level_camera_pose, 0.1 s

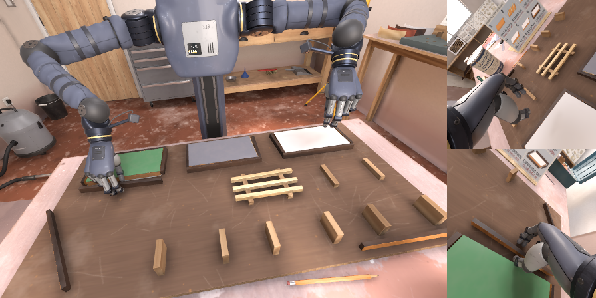R -346 450 416, -1 100 7, 13 7 -99, 29, tips 15 26 124, 23 69 125, 6 70 125, -10 41 63, -22 40 56. L 281 318 510, -1 100 0, 23 0 97, 31, tips 15 -24 124, 24 -70 125, 6 -70 125, -10 -40 66, -21 -39 60. Base. Camera 482, -4 63 78, 100 6 0
R414612354499600507513507401029t500500500i500500500m500500500r500500500l500500500 L570580377499600500523500597031t500500500i500500500m500500500r500500500l500500500 B500500500

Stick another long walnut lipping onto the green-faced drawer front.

R414612353499600508513508401032t500498500i500500501r500500502l501500502 L570580377499600500523501597032t500500501i501501500
